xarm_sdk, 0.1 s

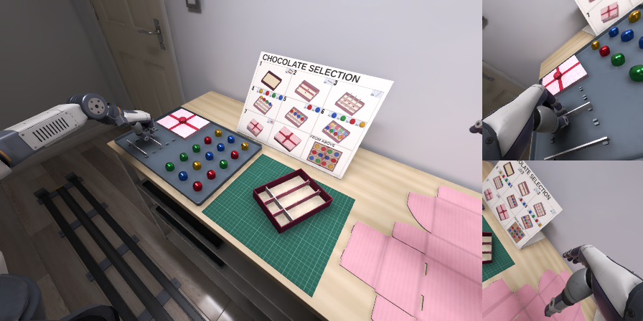R 477 -318 272, 0 0 -100, 100 0 0, 96, tips 15 -12 123, 21 106 124, 4 106 125, -13 107 122, -28 104 102. L 607 502 26, 11 -3 -99, -95 28 -11, 0, tips 15 -40 124, 16 -53 126, 7 -44 69, -10 -41 61, -22 -39 56. Base. Head 15 44. Camera 129 22 483, 69 19 -70, 26 -96 0
right.set_servo_cartesian([476.6, -318.4, 271.7, -180.0, 0.0, 90.0])
right.set_gripper_position(850)
right.move_thumb(15.0, -12.0, 123.1)
right.move_index(21.1, 105.6, 124.2)
right.move_middle(4.0, 106.3, 125.3)
right.move_ring(-12.5, 106.7, 121.6)
right.move_little(-28.1, 104.4, 102.2)
left.set_servo_cartesian([607.3, 501.9, 26.1, -173.6, 0.3, -106.4])
left.set_gripper_position(0)
left.move_thumb(15.1, -40.1, 124.5)
left.move_index(16.3, -53.5, 125.7)
left.move_middle(6.6, -44.1, 68.7)
left.move_ring(-9.7, -40.7, 61.5)
left.move_little(-21.7, -39.4, 55.8)
base.move(0.0, 0.0, 0.0)
head.move(15.4, 44.3)

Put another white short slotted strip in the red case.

right.set_servo_cartesian([476.4, -318.6, 271.8, -180.0, 0.0, 90.0])
left.set_servo_cartesian([606.6, 498.6, 52.1, -173.6, 0.4, -106.4])
left.move_thumb(15.5, -44.9, 123.0)
left.move_index(17.4, -48.9, 123.8)
left.move_middle(6.6, -44.1, 69.1)
left.move_ring(-9.8, -40.5, 61.8)
left.move_little(-21.0, -39.1, 56.1)
